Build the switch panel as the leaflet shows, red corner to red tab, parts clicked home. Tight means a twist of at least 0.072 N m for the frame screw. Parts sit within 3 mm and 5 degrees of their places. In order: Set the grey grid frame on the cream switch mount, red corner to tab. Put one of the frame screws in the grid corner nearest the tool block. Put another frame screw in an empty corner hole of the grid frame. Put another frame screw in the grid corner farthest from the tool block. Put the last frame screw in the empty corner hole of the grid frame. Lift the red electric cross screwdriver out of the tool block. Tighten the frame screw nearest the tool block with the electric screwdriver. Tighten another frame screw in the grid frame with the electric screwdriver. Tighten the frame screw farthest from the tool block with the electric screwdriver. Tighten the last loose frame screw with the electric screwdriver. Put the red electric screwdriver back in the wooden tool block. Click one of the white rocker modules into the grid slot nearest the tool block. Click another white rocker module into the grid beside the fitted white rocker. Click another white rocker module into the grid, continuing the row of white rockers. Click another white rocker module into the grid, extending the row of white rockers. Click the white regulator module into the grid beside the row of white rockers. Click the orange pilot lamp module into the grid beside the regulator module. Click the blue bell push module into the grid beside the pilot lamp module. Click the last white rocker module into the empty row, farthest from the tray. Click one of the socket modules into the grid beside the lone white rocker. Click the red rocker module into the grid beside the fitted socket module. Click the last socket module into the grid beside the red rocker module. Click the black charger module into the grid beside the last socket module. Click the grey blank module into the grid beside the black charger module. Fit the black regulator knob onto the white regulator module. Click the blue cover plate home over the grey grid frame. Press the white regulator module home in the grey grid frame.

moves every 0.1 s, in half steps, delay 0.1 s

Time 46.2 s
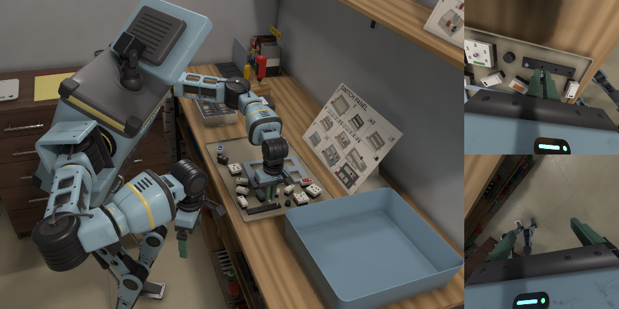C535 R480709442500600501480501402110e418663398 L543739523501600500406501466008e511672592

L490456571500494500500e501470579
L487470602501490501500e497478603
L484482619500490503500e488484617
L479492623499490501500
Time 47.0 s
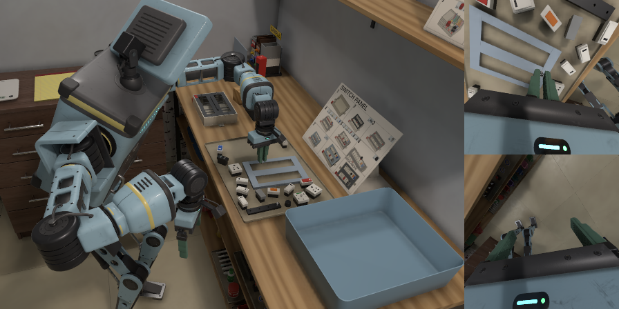C535 R480709442500600501480501402110e418663398 L536728564500600500411500454008e505665634

L461496621501488501500
L457496619501488501500
L454496619501488501500
L453494618501488501500
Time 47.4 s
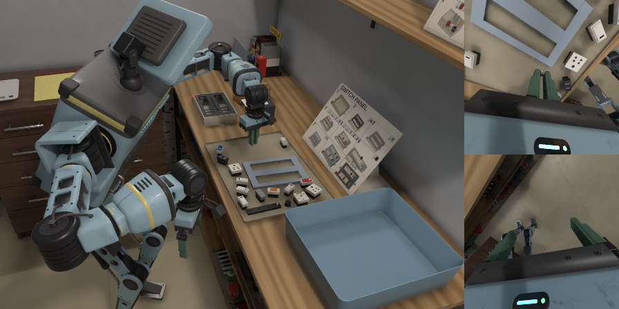C535 R480709442500600501480501402110e418663398 L528727591500600500416500446008e491665658

L447494615501488501500
L444494612501488499500
L440496611501488499500
L437496611501488501500
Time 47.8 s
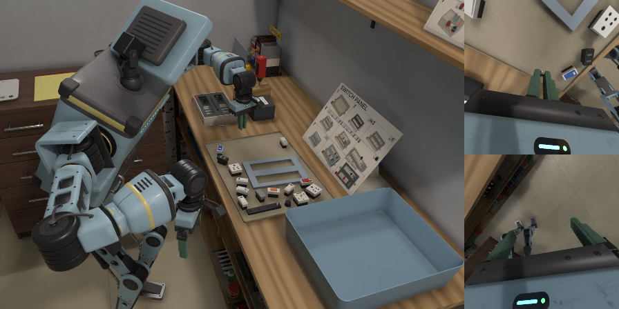C535 R480709442500600501480501402110e418663398 L517725617501600500421500439008e468668676

L434496608501488501500
Re501500499 L429494605501490501500e372526526
L426496602501488501500e371532510
Re503506500 L425500600501488501500e374530499
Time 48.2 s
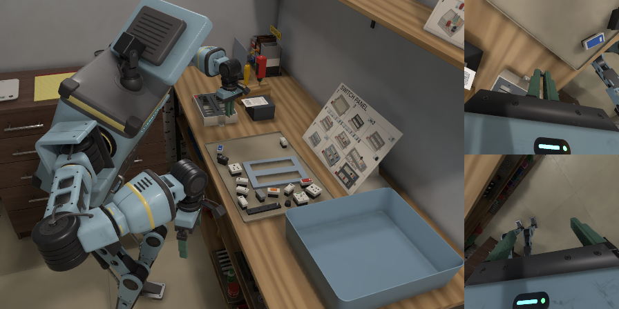C535 R480709442500600501480501402110e418663398 L502724641501600500427500432008e440673685

L430510592501490501500e390520492
L439524578501492501500e407514487
L459540553e437508486
L478550529e468506489
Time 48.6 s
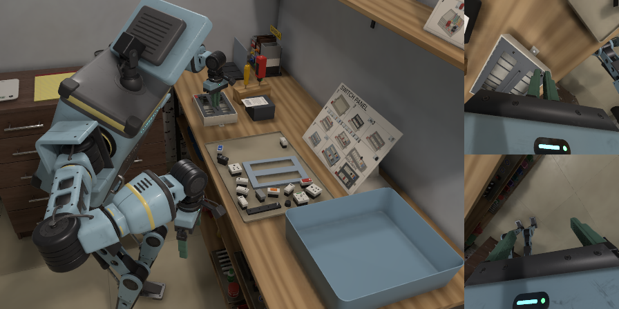C535 R480709442500600501479501402110e418664398 L487727661500600500432500427008e414678685

L493544513e489502497
L500530503e499502499
L500516500
L500504500500498500500
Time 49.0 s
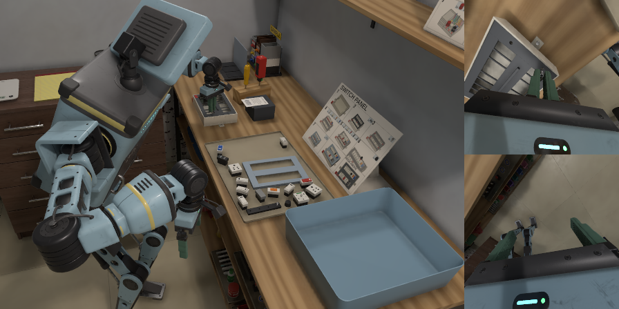C535 R480709442500600501479501402110e418664398 L485736665500600500432500426008e410679684

hold
hold
hold
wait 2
L500506500
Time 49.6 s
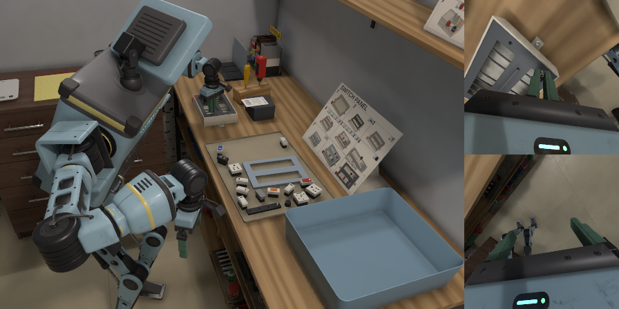C535 R480709442500600501480501402110e418664398 L484737665500600500433500426008e410679684

L500510500
L500512500
L500512500
L500512500
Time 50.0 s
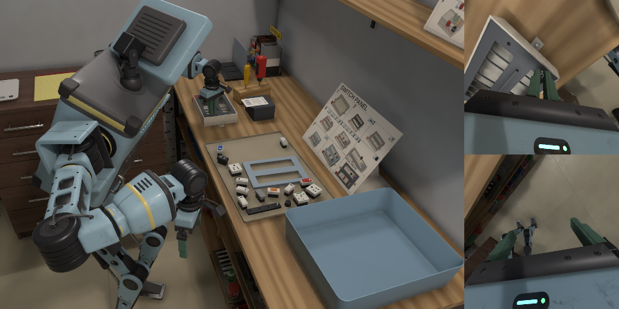C535 R480709442500600501480501402110e418664398 L484739664500600500433500426008e410679684

L500512500
L500510500
hold
L500502500
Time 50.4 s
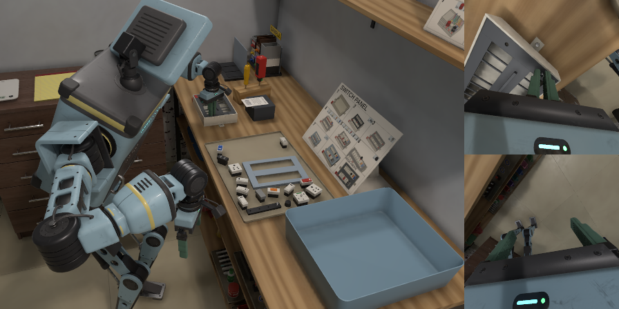C535 R480709442500600501480501402110e418664398 L484741665500600500433500426008e411678684

hold
hold
L500500500500500500511
hold
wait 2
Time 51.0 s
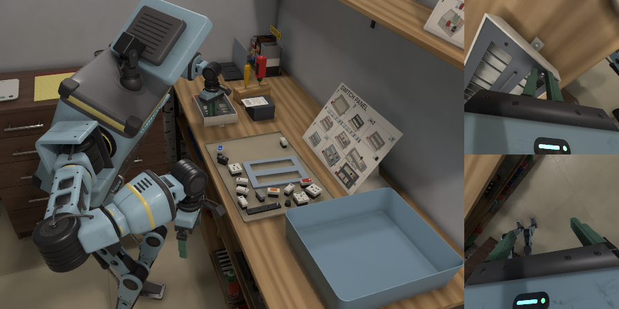C535 R480709442500600501480501402110e418664398 L484741665500600500433500426019e411678684

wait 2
L500488500
L501474496
L510460487e511502503
L523452475500502500500e531502506
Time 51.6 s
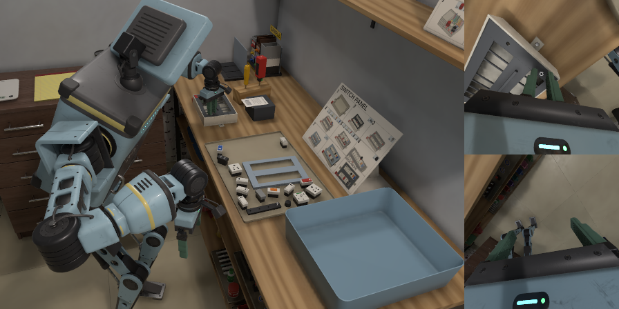C535 R480709442500600501480501402110e418664398 L484738664500600500433500426019e410678684

L546458447500506500500e565494513
L565472423500510500500e599486513
L578488411500512500500
L582496404499512499500
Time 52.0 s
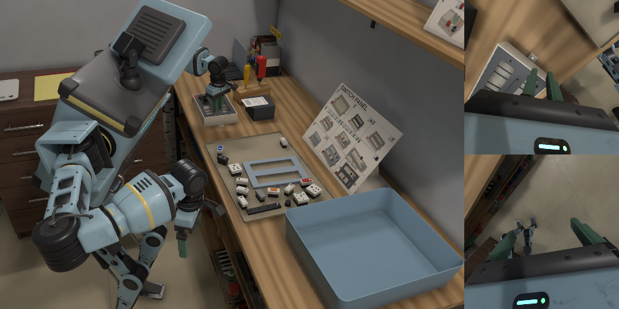C535 R480709442500600501479501402110e418664398 L494730653500600501430500429019e424677686

L580498398497510500500
L575498397497510500500
L574500395499512499500
L571500392499512499500
